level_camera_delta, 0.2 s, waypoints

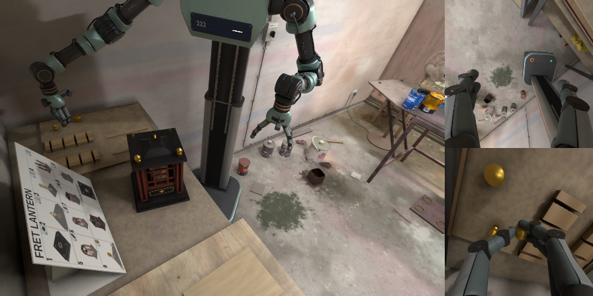R -642 749 919, 5 100 -3, 87 -6 -50, 4, tips 0 -12 145, 12 7 146, -12 12 146. L 261 613 750, 0 100 0, -96 0 28, 126, tips 0 75 145, 12 -74 147, -12 -74 147. Base. Camera 1669, 7 67 74, 99 -11 0

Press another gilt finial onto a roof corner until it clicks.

R565433438500499500496t500510496i500495498m500492497 L501500499500500501500 B500500500
